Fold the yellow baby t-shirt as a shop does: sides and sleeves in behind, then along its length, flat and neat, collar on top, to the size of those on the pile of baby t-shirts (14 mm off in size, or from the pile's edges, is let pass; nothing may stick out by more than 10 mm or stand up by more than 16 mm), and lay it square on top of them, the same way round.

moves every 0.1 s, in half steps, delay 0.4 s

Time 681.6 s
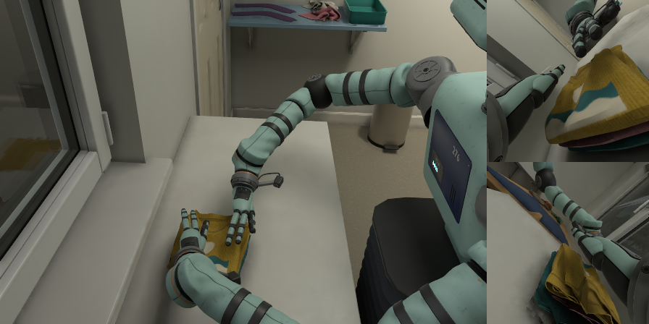C535 R499671420489589455480453414024t544588562i523621581m504629585e554623512 L474671407488588545523547415025t547413562i522379581m503371585e544649329

R519496527500504500500 L514494488500472500500
R518496525500506498500e519490519 L511496490500472500500
R516496524500506498500e517488517 L511498490500472502500
R516498522500506500500 L511498492500472502500
R517500519500506500500 L511498492500472500500
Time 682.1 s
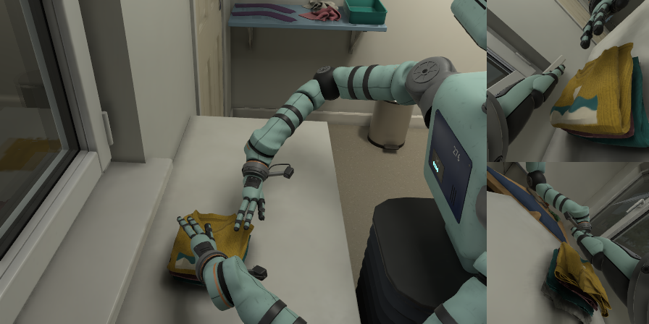C535 R504670429487588455476453415025t547587562i523621581m504629585e561621520 L477670402476588540547547425025t547413562i522379581m503371585e553655322

R517498519500506500500 L509500492498472500500
R517498519500504500500 L509500492498472500500
R517498519500506500500 L509500494500472500500
R517498517500506500500 L509500494500470500500
R517500517500506500500 L509502494498470500500
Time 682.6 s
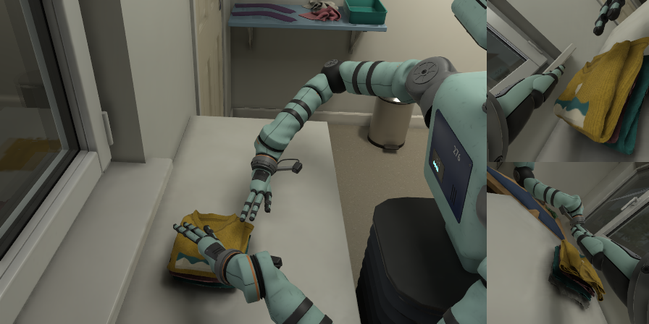C535 R508670436484588456470453417025t547587562i523621581m504629585e566619525 L479670399465588531567547442025t547413562i522379581m503371585e563663327

R517500517500506500500 L507502495498470500500e524516537
R517502515500506500500 L505502495500470502500e516510526
R517502515500506500500 L505504495500470500500e516508526
R516502513500506500500 L508504499500470500500e513506528
R516504513500508502500 L508504499498470500500e511504529
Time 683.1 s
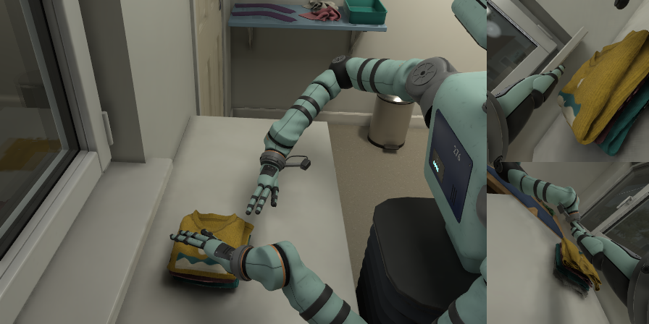C535 R513671441482588457465453419025t547587562i523621581m504629585e573617529 L480671397458588520580547463025t547413562i522379581m503371585e572670339

R514502510 L506502499498478500500e506502521
R509498503500502500500
L502500498500498500500
hold
hold
